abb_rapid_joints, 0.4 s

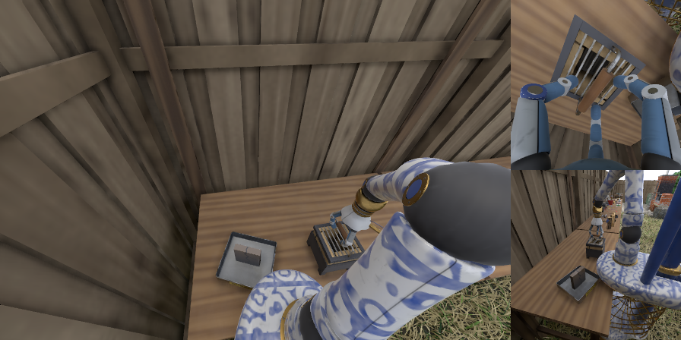R joints 60 9 24 129 -3 44 -132, 328 -191 209, 1 3 -100, -14 99 3, 59, tips 0 -38 146, 32 19 147, -32 18 146. Torso joints 542. Base. Camera 23 148 813, 74 -2 -67, -3 -100 0
MoveAbsJ [59.8,8.8,24.5,128.5,-2.7,44.2,-131.7], vmax, fine, tool0;
g_MoveTo 59.0;
Set_thumb [0.0,-38.1,146.3];
Set_index [32.3,19.4,146.7];
Set_middle [-31.7,18.4,146.5];
Set_torso [542.1];
Set_base [0.0,0.0,0.0];

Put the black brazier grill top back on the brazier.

MoveAbsJ [60.1,3.5,24.6,126.6,-0.5,50.4,-133.4], vmax, fine, tool0;
g_MoveTo 58.9;
Set_thumb [0.0,-37.4,146.2];
Set_index [32.2,18.5,146.6];
Set_middle [-32.2,18.4,146.3];
Set_base [0.0,0.1,0.0];
